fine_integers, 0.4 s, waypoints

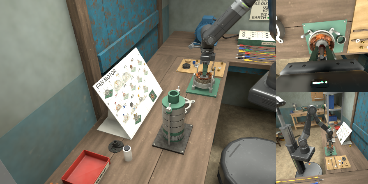R 405 175 108, 0 0 -100, 38 -92 0, 25. Base. Camera -145 1156 726, 63 -54 -56, -69 -72 -9
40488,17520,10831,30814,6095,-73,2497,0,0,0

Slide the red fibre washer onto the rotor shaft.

40494,17519,9749,30829,6095,-47,1833,-12,7,0
